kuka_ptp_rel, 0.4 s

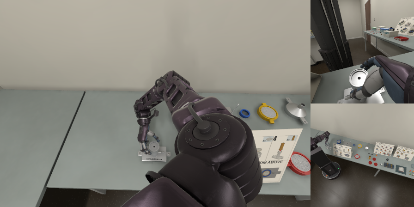R joints 55 44 -118 56 -36 76 87, 268 -261 957, -71 -4 -71, -5 100 0, 62, tips 13 2 105, 20 77 106, 5 77 105, -8 34 55, -18 33 49. Torso joints 930. Base. Head -52 53. Camera 97 -61 1643, 38 -47 -80, -78 -62 0

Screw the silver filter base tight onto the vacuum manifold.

PTP_REL {A1 0.67, A2 -1.06, A3 -0.74, A4 0.01, A5 -1.73, A6 0.96, A7 -0.61}
GRIP(61.9)
SET_ring({ring_x 0.0, ring_y -1.1, ring_z 0.6})
SET_little({little_x -0.1, little_y 0.0, little_z 1.1})
